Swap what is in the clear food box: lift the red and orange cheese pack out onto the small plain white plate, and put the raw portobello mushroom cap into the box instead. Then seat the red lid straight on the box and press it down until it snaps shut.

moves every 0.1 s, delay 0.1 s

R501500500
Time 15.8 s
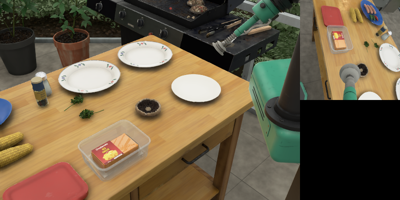C536 R544599438432573502458458580040e605484391

hold
R501501500499500499500
R500503499498500498500
R499506498497499497500
R498508497496499495500
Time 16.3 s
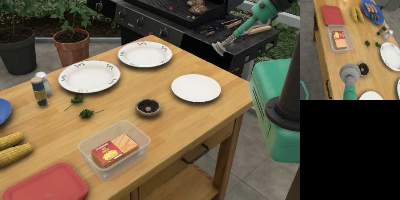C536 R544600438433574501457460581040e605484392

R497511497495500493500
R496513497495500492500
R495514498495500491500e491503512
R494515499496500490500e489504512
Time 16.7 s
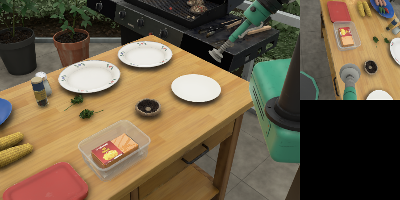C536 R542604436441580496453470583040e602485396

R492516501497501489500e487505512
R490516503498501489500e484505512
R486515504500502489500e482506512
R481514506502503490500
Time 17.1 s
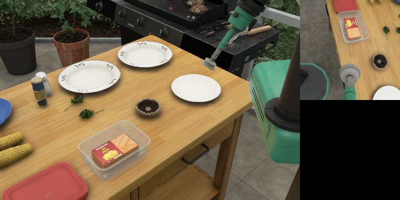C536 R539612437455589492449482584040e596487401

R477513506504503492500
R472512506505503494500
R467511504506503496500
R463509501507504499500
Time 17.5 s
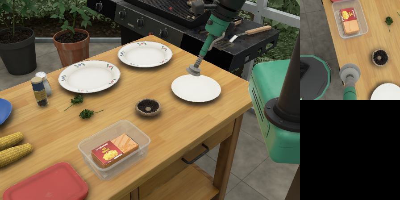C536 R528618439467595498450484585040e586490406

R459507498507503501500
R456505495506503503500
R454504491505502505500
R454502486504501506500
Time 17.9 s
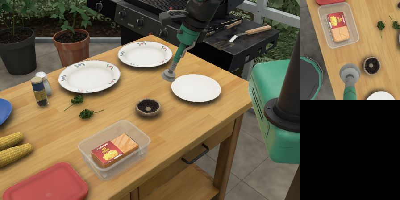C536 R510622438468594509454476586040e574494405

R456501482503501507500
R459500480502501508500
R463500478501500508500
R467500478501499507500
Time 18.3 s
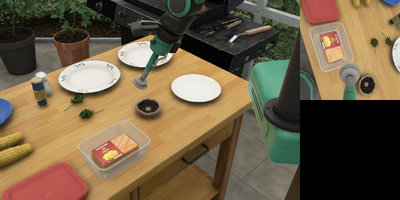C536 R490623431460591514458468585040e564498402

R472499480500499506500
R478499482500500505500
R484499486499500504500
R491499490
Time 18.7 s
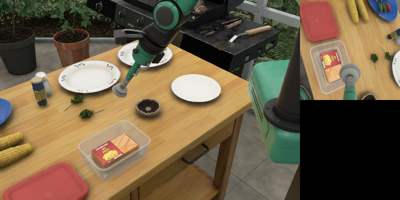C536 R478624423452587514460464584040e559501399

R496499495
Re506508497
Re507508497
Re507508497
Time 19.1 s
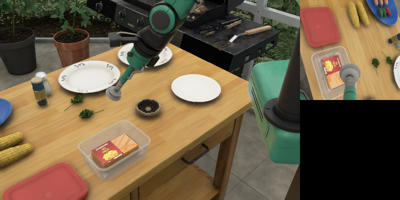C536 R475624420451586513460464584040e557502398

Re507508497
Re507508498
R502499501
R503499501
Re505504499
R503499501
